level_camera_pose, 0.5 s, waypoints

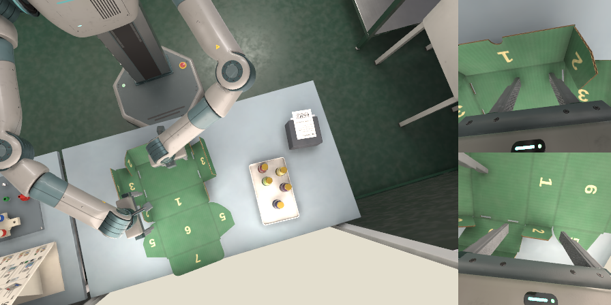R -327 1070 -69, 2 100 6, 35 5 -94, 128. L -221 1117 136, 0 100 0, 94 0 34, 71. Base. Camera 1132, 0 99 15, 100 0 0
R418767233502600506535505406128 L445779284500600500594500534071 B500500500

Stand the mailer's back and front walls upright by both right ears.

R415763241501600508534508406128 L445783284500600500594500534072
